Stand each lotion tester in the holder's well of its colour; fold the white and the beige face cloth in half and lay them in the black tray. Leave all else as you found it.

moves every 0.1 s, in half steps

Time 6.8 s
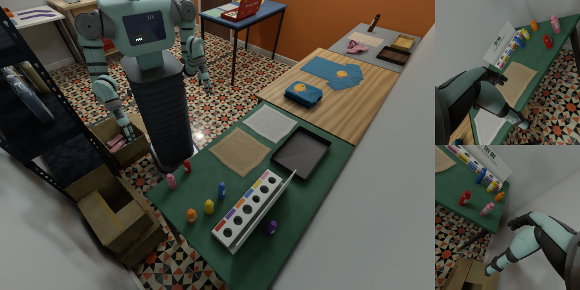C550 R408652395500600500551500414081t513490603i518589604m503590605e357650460 L485645466500600500450500586081t513510603i518411604m503411605e461655534

R500496503 L500498503
B503500499
B512499495
B523498489
B534497484
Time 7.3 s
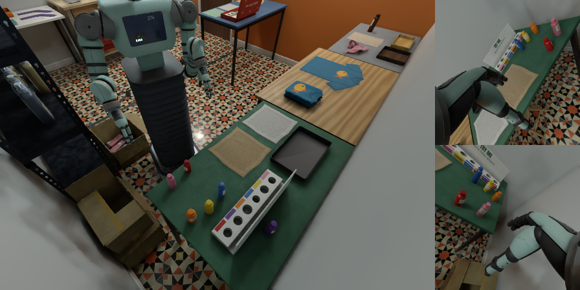C550 R408651392501600500549499413081t513490603i518589604m503590605e358650456 L486645462500600499451500587081t513510603i518411604m503411605e463655528

L505502486 B544495481
B552494477
R500502493 B558494474
B562494472
B564493472
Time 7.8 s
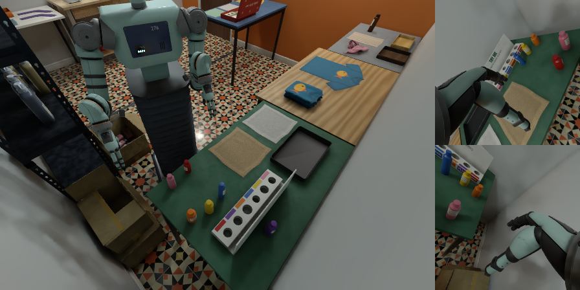C550 R407652360500600500540500408081t513490603i518589604m503590605e363650433 L492645422500600500460500592081t513510603i518411604m503411605e474655496

B563493472
B560494473
B554494476
B548495479
B539496483
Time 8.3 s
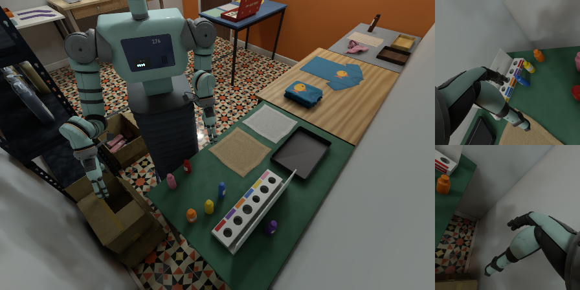C550 R403653332500600501531501405081t513490603i518589604m503590605e366650409 L493645386500600501469499595081t513510603i518411604m503410605e483655460

B529497487
B517499492
B507500497
hold
hold
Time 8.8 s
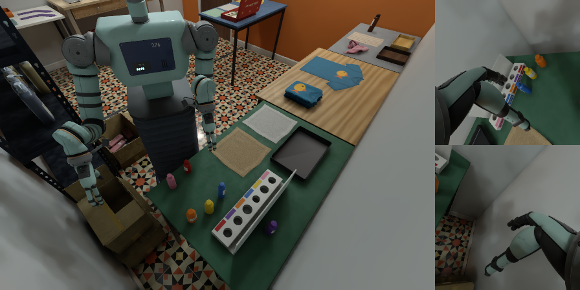C550 R402652327500600500530500404081t513490603i518589604m503590605e367650402 L493645379500600500471500596081t513510603i518411604m503411605e484655451

hold
hold
hold
hold
hold
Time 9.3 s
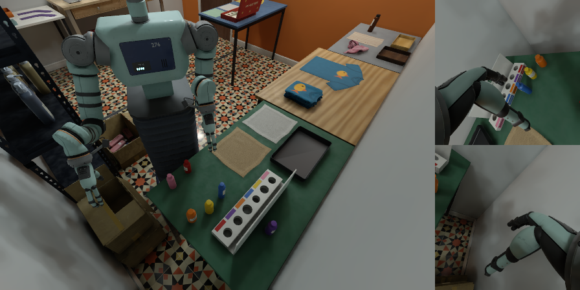C550 R402653326500600501530500404081t513490603i518589604m503590605e367650402 L493645378500600500471499596081t513510603i518411604m503411605e485655450

hold
hold
L508494496t500497501i500503501m500503500
L516492484500502500500t500492501i500509501m500509500e526496481
L529488469500504500500t500488501i500511501m500512500e555492471
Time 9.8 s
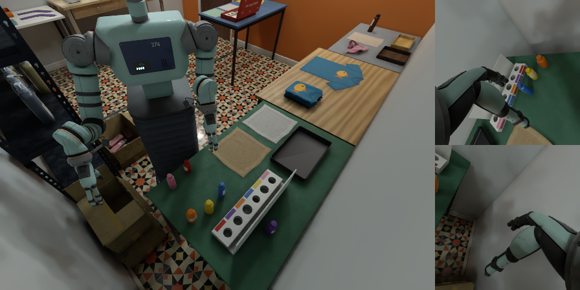C550 R402652327500600500530500404081t513490603i518589604m503590605e367650402 L496644376500600500472500596075t513505605i518418606m503417605e487654448

L545482458500506500500t500488500i500512500m500512500e581484462
L557478448500508500500t500489500i500510500m500512500e606470458
L566476439498510499500t500489500i500511500m500512500e620458460
L570472437497512500500t500496500i500501500m500501500e602452460
L570472437499512502500t501484498i500508499m500504499
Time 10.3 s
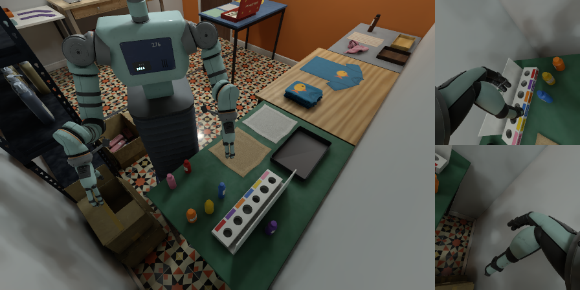C550 R402652327500600500530500404081t513490603i518589604m503590605e367650402 L513639360500600501480499598047t513490605i518431606m503430605e513645437

L568472433497512500500t500497500i500504500m500505500
L568472433498514499500t500498500i500504500m500505500
L567472435498514499500t500493499i500506499
L567474435498514499500t500501500i500501500
L569474434497514498500i500499500
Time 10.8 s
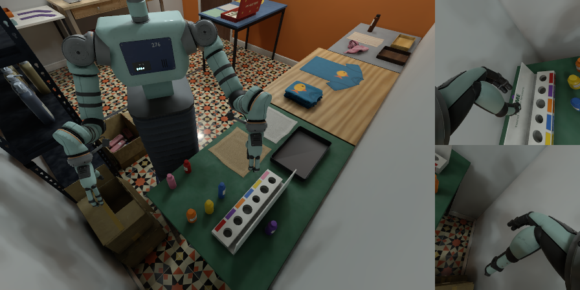C550 R402652327500600500530500404081t513490603i518589604m503590605e367650402 L532632341499600501493499600033t513483604i518438605m504435605e526631425

L569474434497512498500
L568474433498512499500
L565474436498512499500
L558476443497508498500
L547480452497506498500
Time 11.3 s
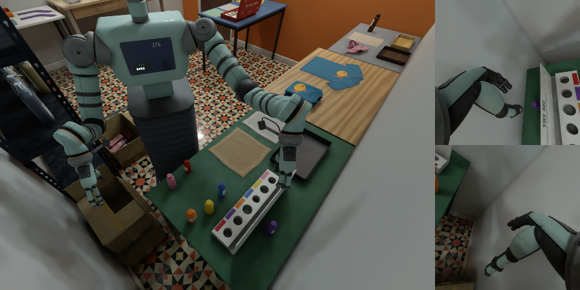C550 R402652327500600500530500404081t513490603i518589604m503590605e367650402 L550626323499600501503499600037t513486604i518436605m504435605e531610412

L532486469
L520490482498502499500
L507494493498502499500
hold
hold
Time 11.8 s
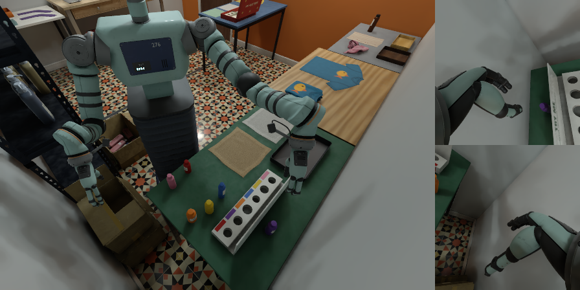C550 R402652327500600500530500404081t513490603i518589604m503590605e367650402 L554624319499600500505500600037t513486604i518436605m504435605e531600408

hold
hold
L498496503
L497494505
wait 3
R499500502 L498500503
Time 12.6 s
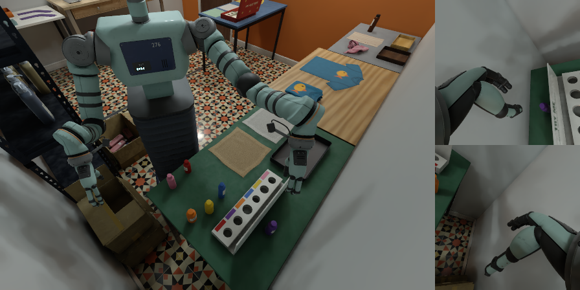C550 R402652327500600500530500404081t513490603i518589604m503590605e367650402 L553624320500600500505500600037t513486604i518436605m504435605e531601408

R499508502e501510498 L498508503e498510496
R499522502e504524498 L498522503e498526496
R499534502e505538496 L499536502e501540496
R499542502e502544497 L499542502e501548496
R500548500500500500500e501546498 L499548502e502552497
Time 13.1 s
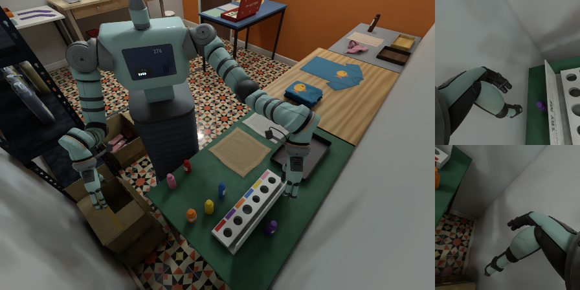C550 R402661327500600501530500404081t513490603i518589604m503590605e367658403 L553633320500600500505500600037t513486604i518436605m504435605e531610407

R500542500e502544497 L499542502e503548495
R499536502e503544495 L498536503500500500500e503546495
R499534504500500500500e503544495 L498534503e505546496
R499536504e503544495 L499536502e506546495
R499538502e503544495 L500536503e505548493
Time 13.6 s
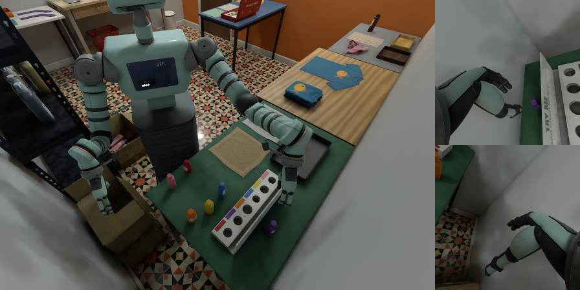C550 R402673327500600501530501404081t513490603i518589604m503590605e367670403 L553645319500600500505500600037t513486604i518436605m504435605e532624407

R500538500e505544493 L499536504e506550495
R499536502e505544493 L498536503e506548495
R499534502e505544493 L499534502e506548495
R499536502e505544493 L499534504e508548496
R499536502e506544495 L498536503e508548496
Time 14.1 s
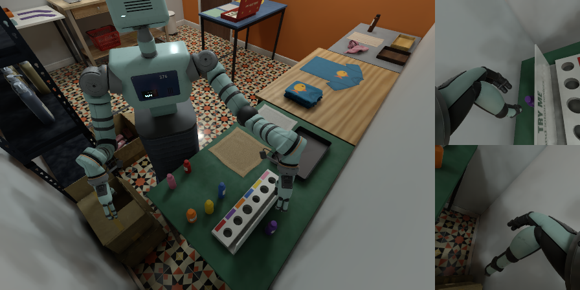C550 R402684327500600501529501404081t513490603i518589604m503590605e368683402 L554656320500600500505500600037t513486604i518436605m504435605e534639406

R499534502e506544495 L498534503e509546494
R499532502e506544492 L498530503e511546495
R498526503e508544489 L498524503e513544495
R499514502e512536487 L499512504e513532495
R499502502e509518491 Le510512497
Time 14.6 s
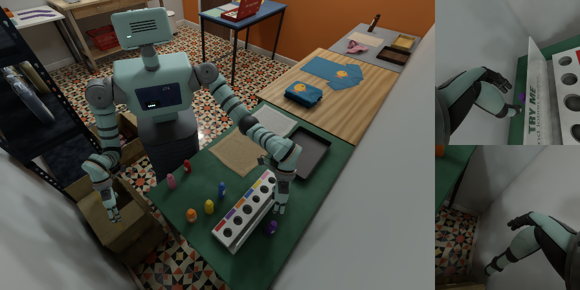C550 R402692327500600501530501404081t513490603i518589604m503590605e371694400 L553664320500600500505500600037t513486604i518436605m504435605e538651406

L499494504
R499496504
hold
L497500500
L500502497
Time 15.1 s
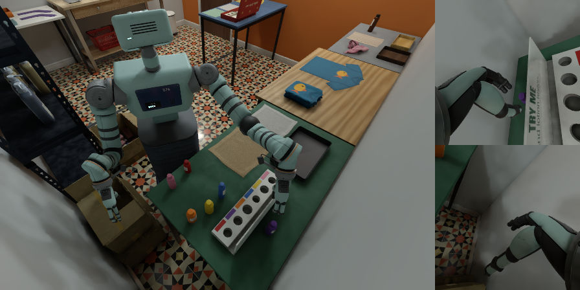C550 R402692327500600501530501404081t513490603i518589604m503590605e371695399 L553664320500600500505500600037t513486604i518436605m504435605e538651406

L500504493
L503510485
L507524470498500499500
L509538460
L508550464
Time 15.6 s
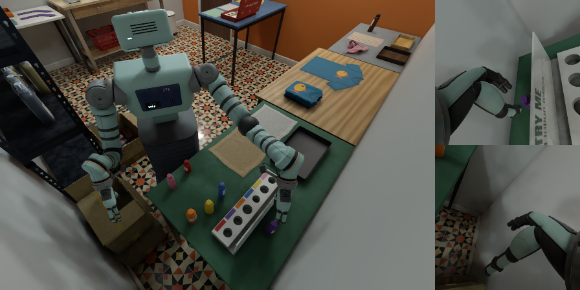C550 R402692327500600501530501404081t513490603i518589604m503590605e371695399 L555670313499600500505500600037t513486604i518436605m504435605e536648402

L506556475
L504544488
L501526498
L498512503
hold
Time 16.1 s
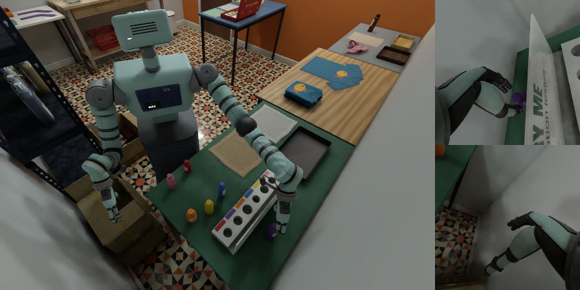C550 R402692327500600501530501404081t513490603i518589604m503590605e371695400 L556680309500600500505500600037t513486604i518436605m504435605e533647400

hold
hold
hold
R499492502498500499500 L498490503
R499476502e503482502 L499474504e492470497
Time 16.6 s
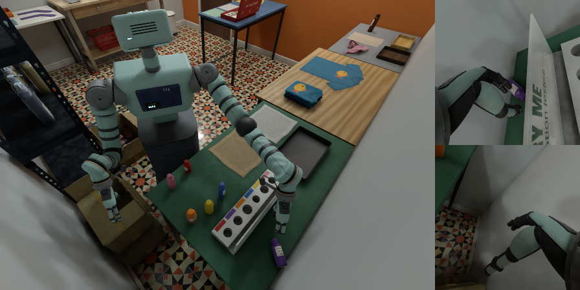C550 R402692327500600500530500404081t513490603i518589604m503590605e371695399 L556680309500600500505500600037t513486604i518436605m504435605e533647400

R499464502e508464506 L499462504e486446495
R498466503e509460509 L497464505e482440494
R498482503e510476507 L497482505e483458493
R499496502e510492503 L498498503
hold
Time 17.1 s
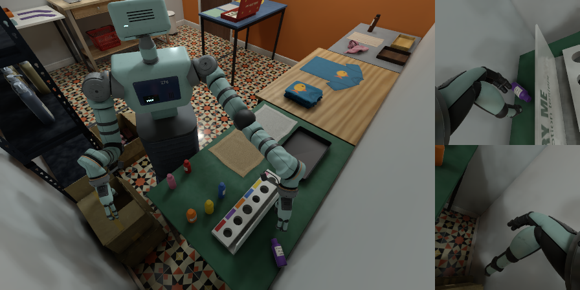C550 R402686327501600500530500404081t513490603i518589604m503590605e374688401 L556674310500600499505501600037t513486604i518436605m504435605e530637399

L500500500501500498500
hold
hold
L498488506498504499500t500505500i500495500m500495500
L498482506500508497500t500506500i500494500
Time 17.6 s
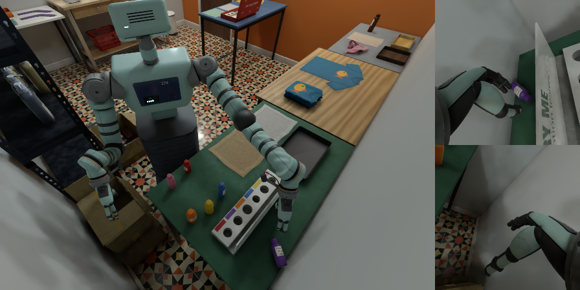C550 R402686327501600500530500404081t513490603i518589604m503590605e374688401 L556674309501600500506500600039t513487604i518435605m504434605e530637399

L499476504500514493500
L499472504498520489500m500498500
L498466506497528488500
L499462509498532486500
L499462509499532484500
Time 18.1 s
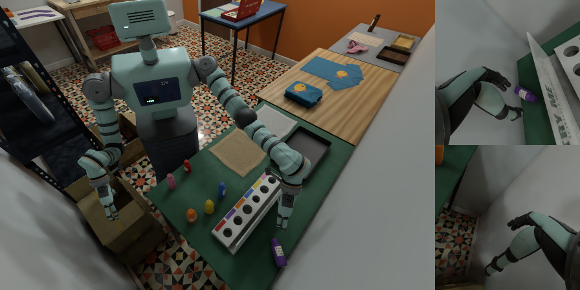C550 R402686327501600500530500404081t513490603i518589604m503590605e374688401 L557666310511599497528500596049t513491604i518430605m503430605e531633398

L499462509499532484500
L499474509499532484500
L498486506498532486500
L498492506498534486500
L497494508499534484500
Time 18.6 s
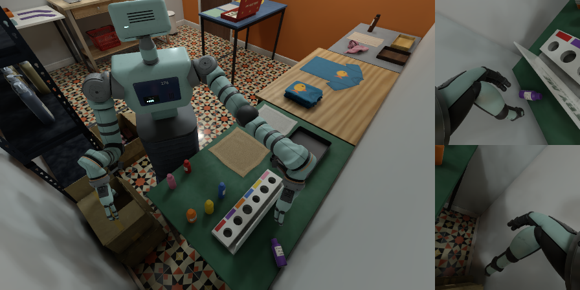C550 R402686327501600500530500404081t513490603i518589604m503590605e374688401 L558661311523597490556495583049t513491604i518430605m503430605e532629397

L495492507497532483500
L497492508497532483500
L497494508498532486500
L497494508498532486500
L497494508499532484500
